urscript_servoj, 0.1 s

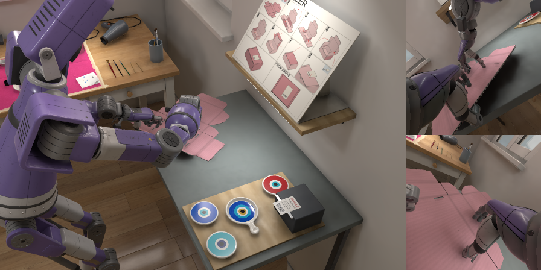R joints 82 4 -75 61 58 -47 -2, 561 124 817, 1 0 -100, 56 83 0, 78, tips 13 2 125, 21 94 125, 4 95 125, -12 94 122. L joints 3 16 -12 133 -6 -58 21, 398 156 829, 27 -2 -96, -96 4 -27, 31, tips 16 -15 108, 16 -77 108, 6 -44 74, -10 -40 66. Torso joints 450. Base. Camera 45 -1029 1891, 33 67 -66, 90 -45 0
servoj([1.4296, 0.0752, -1.3157, 1.0655, 1.0060, -0.8199, -0.0348]) # right
rq_move(48) # right
set_thumb([0.013, 0.002, 0.125]) # right
set_index([0.021, 0.094, 0.125]) # right
set_middle([0.004, 0.095, 0.125]) # right
set_ring([-0.012, 0.094, 0.122]) # right
servoj([0.0591, 0.2834, -0.2125, 2.3150, -0.1023, -1.0181, 0.3584]) # left
rq_move(173) # left
set_thumb([0.016, -0.015, 0.108]) # left
set_index([0.016, -0.077, 0.108]) # left
set_middle([0.006, -0.044, 0.074]) # left
set_ring([-0.010, -0.040, 0.066]) # left
set_torso([0.450])
set_base([0.000, 0.000, 0.0000])

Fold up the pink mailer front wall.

servoj([1.4122, 0.0778, -1.3202, 1.0551, 1.0081, -0.8037, -0.0451]) # right
rq_move(35) # right
set_thumb([0.017, -0.003, 0.124]) # right
set_middle([0.005, 0.096, 0.126]) # right
servoj([0.1819, 0.2977, -0.2024, 2.3088, -0.0125, -1.1848, 0.3316]) # left
rq_move(185) # left
set_thumb([0.016, -0.019, 0.107]) # left
set_index([0.016, -0.074, 0.107]) # left
set_middle([0.006, -0.044, 0.073]) # left
set_ring([-0.010, -0.040, 0.064]) # left
set_base([0.000, 0.000, -0.0005])
